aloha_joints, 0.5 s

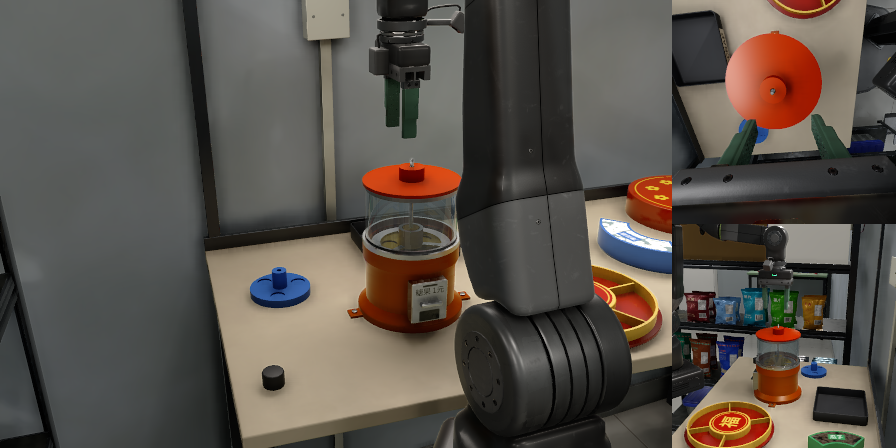R joints 50 21 75 0 84 -86, 308 -398 1123, 0 0 -100, -59 81 0, 62. Torso joints 437. Camera 35 536 1364, 35 -86 -38, -93 -37 -3
[0.874, 0.374, 1.305, 0.001, 1.458, -1.508, 0.56, 0.437]

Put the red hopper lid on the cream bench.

[0.928, 0.442, 1.344, 0.000, 1.354, -1.517, 0.56, 0.437]
